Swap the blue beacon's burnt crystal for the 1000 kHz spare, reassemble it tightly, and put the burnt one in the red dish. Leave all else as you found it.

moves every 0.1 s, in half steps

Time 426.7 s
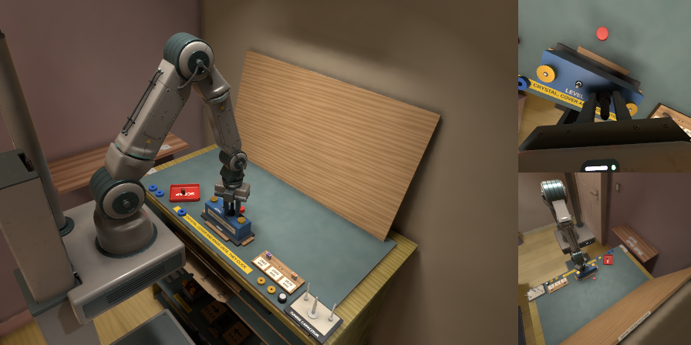C534 R487700480500600500599500485028e460559460

R500500500498382500500
R500500500498382500500
R502500500500384500500
R500500500500382500500
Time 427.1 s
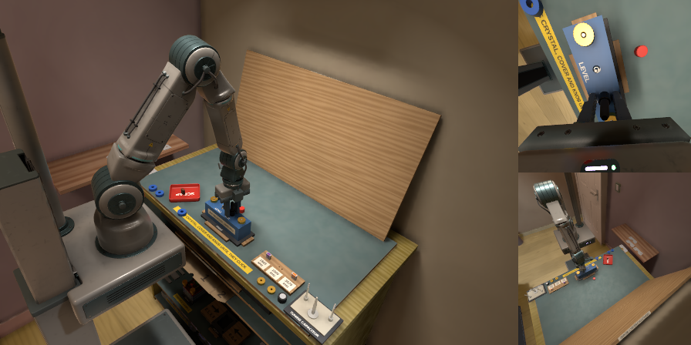C534 R487700480500600500577500564028e465560454

R500502500500382500500
R500502500500382500500
R500500500500382500500e519506475
R500500498500382498500
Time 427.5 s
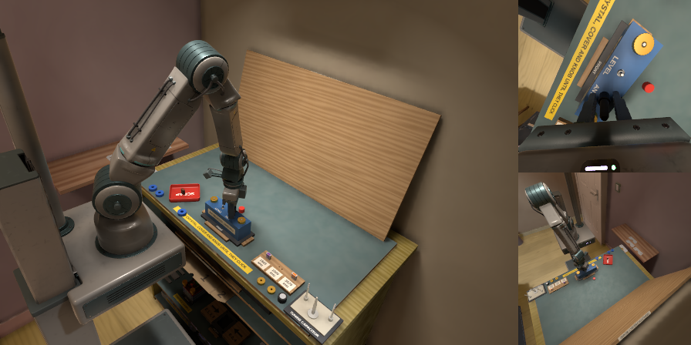C534 R487700480500600500504500600028e469561448

R498500500498382499500
R500500500498384500500
R502500500498390500500
R502500500500428500500
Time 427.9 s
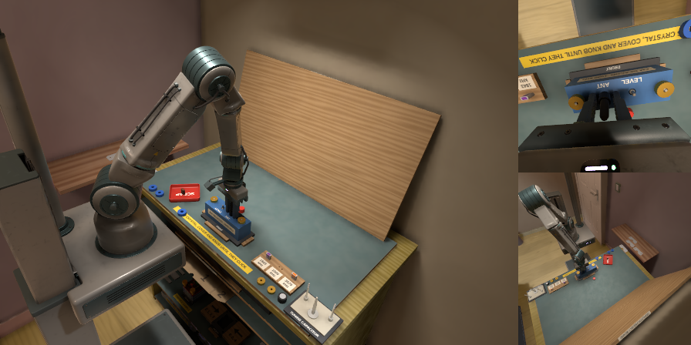C534 R487700480500600500429501571028e474563442

hold
hold
hold
R500500498500500500471
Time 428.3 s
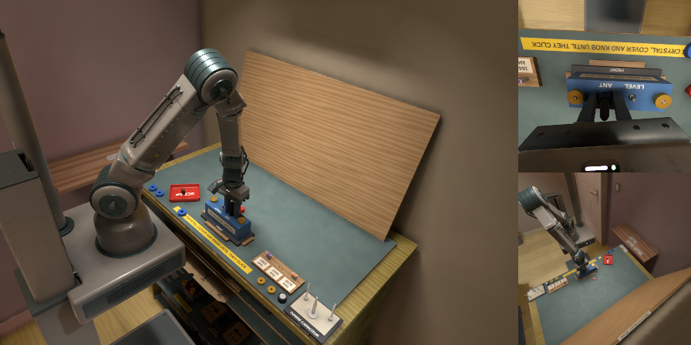C534 R487700481501600500421500561028e475564440

hold
hold
hold
R500500500500508500500
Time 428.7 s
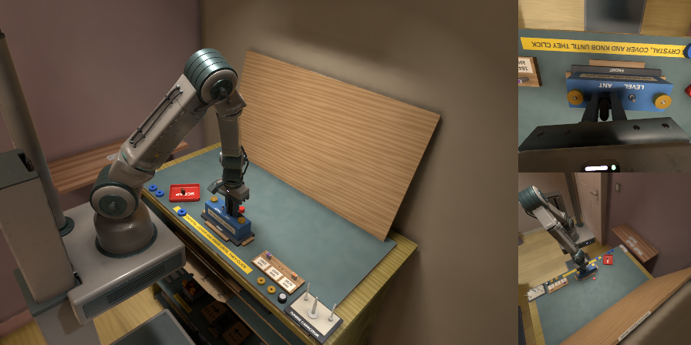C534 R487700481501600500421500561019e475564440

R500500500500548500500
R500500500500590500500
R500500500502614500500
R500500500502618500500
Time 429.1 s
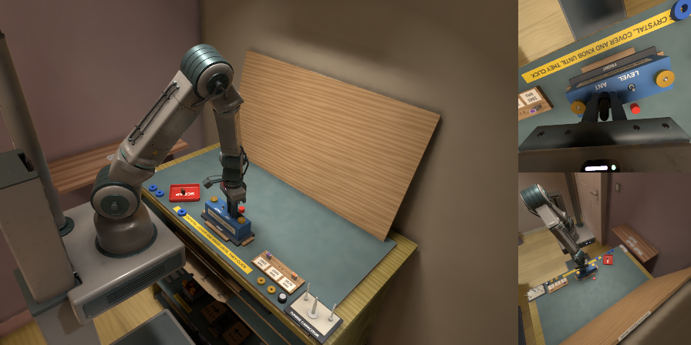C534 R487700480500600500462501593019e472562445

R500500500502618500500
R500500500502618500500
R500500500502618500500
R500500500502618500500
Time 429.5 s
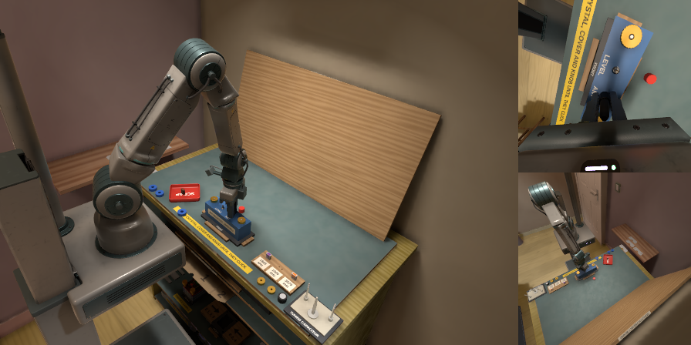C534 R487700480500600499544501590019e467560451

R500500500502618500500
R500500500502618500500
R500500500502618500500
R500500500502618500500
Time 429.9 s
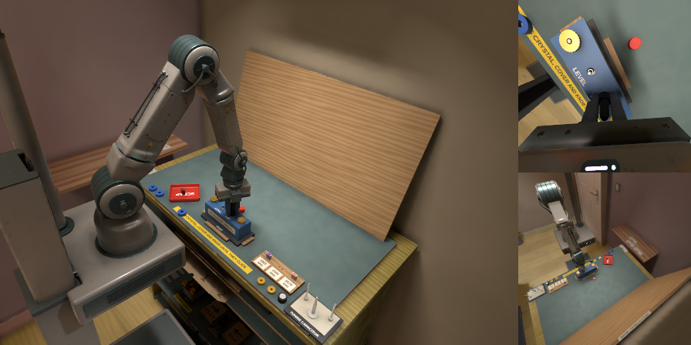C534 R487700480500600499596501527019e463560457

R500498500502618500500
R500498500502616500500
R500498500502616500500
R500498500501618498500
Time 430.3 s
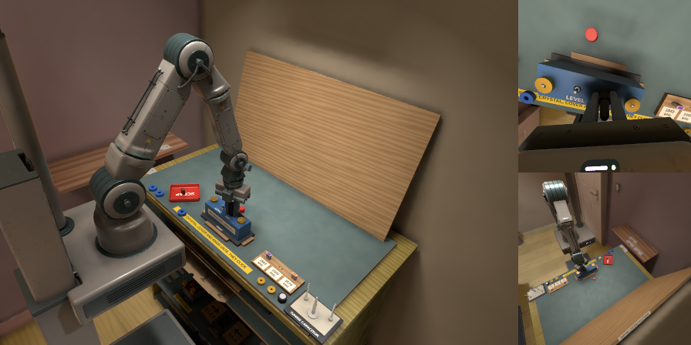C534 R487700480499600499585500447019e459560462

R500498500501618498500e473500533
R500498500502618500500
R500498500502618500500
R500498500502618500500
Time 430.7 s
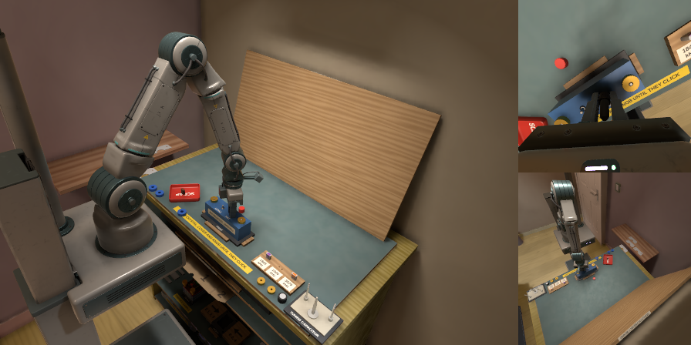C534 R487700480500600500516500401019e454560469

R500498500502618500500
R500498500502616500500
R500498500502616500500
R500498500502618501500
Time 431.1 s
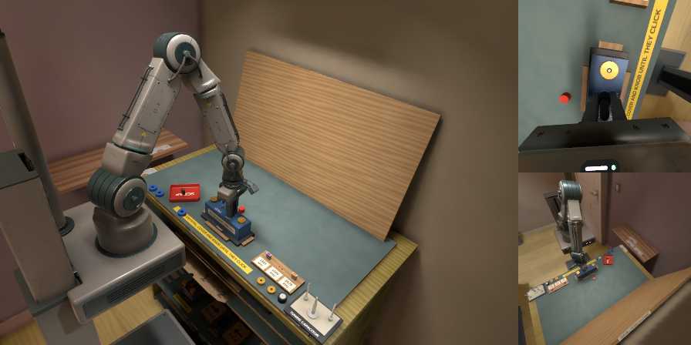C534 R487700480500600499438500422019e449562476

R500498500502618501500
R500500500502618500500e469514536
R500500500502618500500
R500500500502618501500
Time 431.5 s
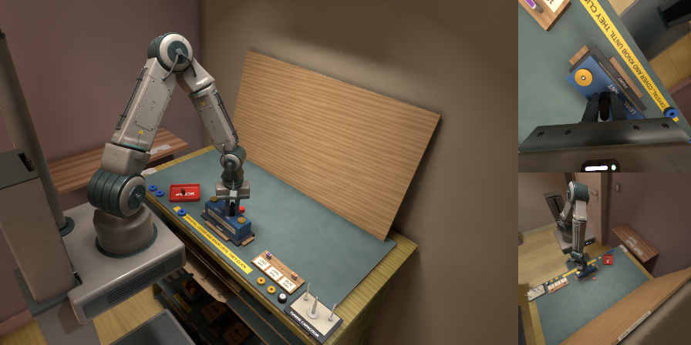C534 R487700480500600500400500495019e443565483

R500500498502618501500
R500500498500610502500
R500500498500572502500
hold
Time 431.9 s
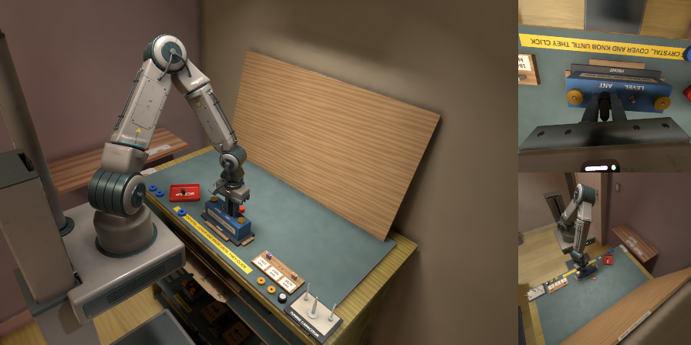C534 R487700480501600500421501561019e439568489

R500498500500506500500
hold
hold
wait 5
R500498500500514500500
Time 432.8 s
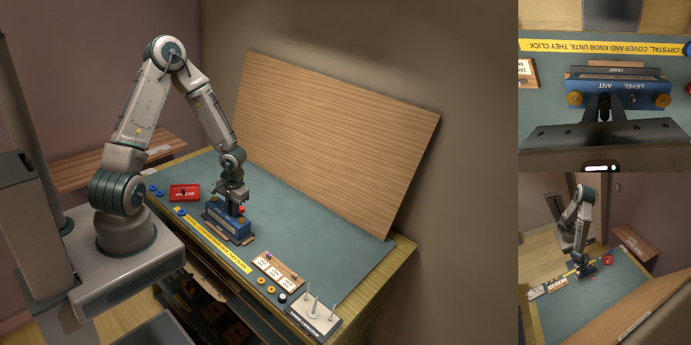C534 R487700480501600500422500563018e438568489

R500498500500526502500
R500498500500522502500
hold
R500498498500504500500
